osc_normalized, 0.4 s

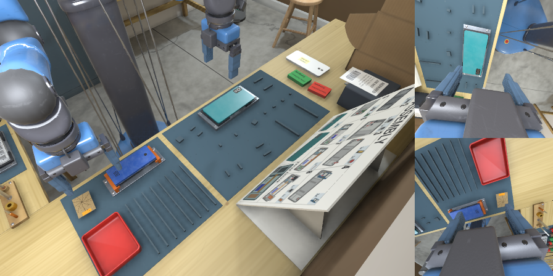R 447 -206 136, 0 0 -100, 0 -100 0, 94. L 316 213 148, 0 0 -100, -99 -13 0, 94. Base. Camera 795 -123 581, -52 30 -80, 55 84 -4

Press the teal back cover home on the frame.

[0.000, 0.000, 0.000, 0.000, 0.000, 0.000, -1.00, -0.004, -0.001, 0.017, 0.000, 0.000, 0.000, -1.00, 0.000, 0.000, 0.000]
